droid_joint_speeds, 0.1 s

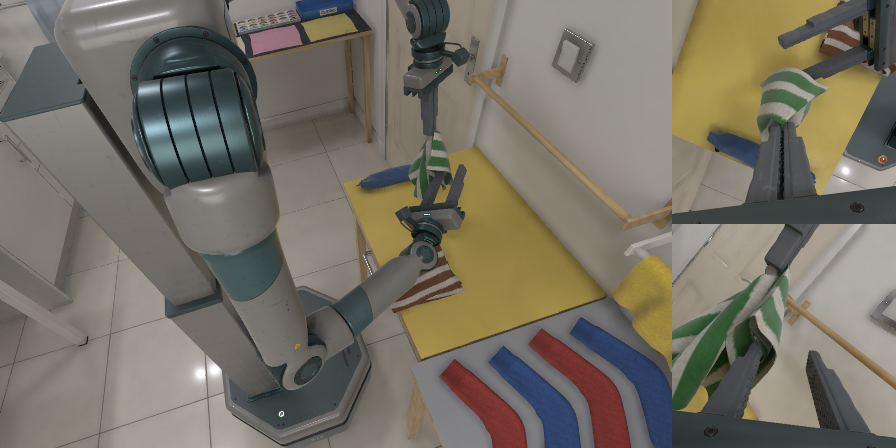R joints -4 12 -23 95 124 -26 -148, 552 5 975, 68 73 12, 56 -62 55, 51. L joints 95 30 -115 116 80 -62 29, 530 92 1057, 7 -11 -99, -85 -52 0, 2. Torso joints 906. Base. Camera 132 -585 1641, 12 63 -77, 95 -30 -9

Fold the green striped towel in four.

[-0.17, 0.09, 0.09, 0.11, 0.10, -0.08, -0.07, 0.60, 0.00, 0.00, 0.00, -0.01, 0.00, 0.00, -0.01, 0.97, 0.000, 0.000, 0.000, 0.00]
